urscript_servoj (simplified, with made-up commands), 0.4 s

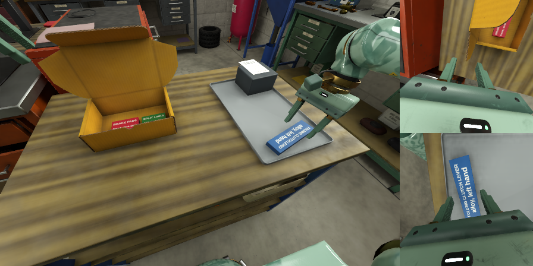R joints 125 86 -103 118 141 -110 -38, 424 -381 59, -5 20 -98, 96 28 1, 63. L joints 119 32 -69 54 132 -126 -23, 693 272 234, 24 -21 -95, -97 -1 -24, 45. Torso joints 173. Base. Head -16 50. Camera 220 -21 379, 62 -18 -77, -27 -96 0
right: servoj([2.1880, 1.4949, -1.7938, 2.0534, 2.4611, -1.9226, -0.6631])
right: rq_move(110)
left: servoj([2.0806, 0.5583, -1.2025, 0.9386, 2.3108, -2.1909, -0.4034])
left: rq_move(150)
set_torso([0.173])
set_base([0.000, 0.000, 0.0000])
set_head([-0.2785, 0.8716])

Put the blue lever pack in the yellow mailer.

right: servoj([2.1551, 1.4932, -1.8052, 2.0564, 2.4122, -1.8706, -0.6923])
right: rq_move(98)
set_base([0.000, 0.000, 0.0002])
set_head([-0.2765, 0.8725])
